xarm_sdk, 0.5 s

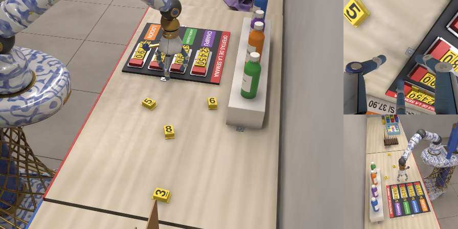R 522 295 64, 0 -1 -100, 1 100 -1, 73, tips 0 -45 146, 39 22 146, -39 22 147. Base. Camera 790 -867 945, -16 71 -68, 98 22 0
arm.set_servo_cartesian([522.0, 295.4, 63.9, -179.6, -0.3, 179.7])
arm.set_gripper_position(438)
arm.move_thumb(0.0, -44.7, 146.4)
arm.move_index(38.6, 22.2, 146.5)
arm.move_middle(-38.7, 22.3, 146.6)
base.move(0.0, 0.0, 0.0)

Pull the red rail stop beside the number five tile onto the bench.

arm.set_servo_cartesian([523.1, 295.8, 63.5, -179.6, -0.3, 179.7])
arm.set_gripper_position(439)
arm.move_thumb(0.0, -44.9, 146.4)
arm.move_index(38.5, 22.7, 146.5)
arm.move_middle(-38.5, 22.8, 146.6)
base.move(57.1, 34.8, 0.1)
